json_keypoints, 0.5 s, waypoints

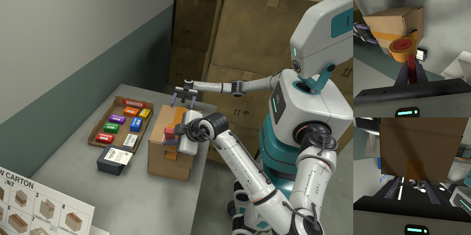R 542 -103 245, -5 100 7, -100 -5 0, 90. L 523 265 356, 52 -43 -74, -6 85 -53, 22. Base. Camera 420 826 911, 12 -77 -62, -97 -23 10
{"right": {"points": [547.7, -222.5, 236.6, 597.3, -100.4, 245.2, 487.2, -105.4, 245.1]}, "left": {"points": [461.0, 315.7, 444.4, 522.2, 282.4, 344.5, 524.7, 246.9, 366.6]}, "base": [0.0, 0.0, 0.000]}

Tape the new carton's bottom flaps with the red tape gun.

{"right": {"points": [546.6, -221.1, 223.2, 595.8, -98.6, 227.0, 485.5, -104.0, 226.8]}, "left": {"points": [465.7, 278.2, 459.3, 527.0, 246.5, 360.6, 528.1, 228.4, 369.1]}, "base": [0.1, 0.1, 0.000]}
